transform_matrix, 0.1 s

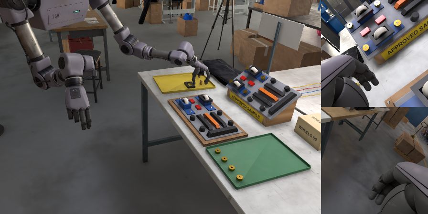R 444 -300 214, 0 0 -100, 79 -61 0, 29, tips 15 25 124, 22 69 125, 5 69 125, -11 40 66, -27 38 60. L 567 480 109, 2 -1 -100, -64 -77 0, 61, tips 15 -9 124, 24 -85 126, 5 -84 125, -11 -40 66, -27 -38 59. Base. Camera 1100 -874 773, -44 74 -50, 86 52 2
right matrix: 0.608 0.794 0.002 0.444 0.794 -0.608 0.003 -0.300 0.003 0.000 -1.000 0.214; gripper: 0.029; thumb: 0.015 0.025 0.124; index: 0.022 0.069 0.125; middle: 0.005 0.069 0.125; ring: -0.011 0.040 0.066; little: -0.027 0.038 0.060
left matrix: 0.767 -0.641 0.020 0.567 -0.641 -0.767 -0.011 0.480 0.022 -0.004 -1.000 0.109; gripper: 0.061; thumb: 0.015 -0.009 0.124; index: 0.024 -0.085 0.126; middle: 0.005 -0.084 0.125; ring: -0.011 -0.040 0.066; little: -0.027 -0.038 0.059
base: 0.000 0.000 0.000

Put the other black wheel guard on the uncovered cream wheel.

right matrix: 0.608 0.794 0.002 0.443 0.794 -0.608 0.001 -0.300 0.002 0.001 -1.000 0.214; index: 0.023 0.068 0.125; middle: 0.005 0.068 0.125; little: -0.027 0.038 0.059
left matrix: 0.756 -0.655 0.015 0.531 -0.655 -0.756 -0.004 0.516 0.014 -0.007 -1.000 0.108; ring: -0.012 -0.041 0.065
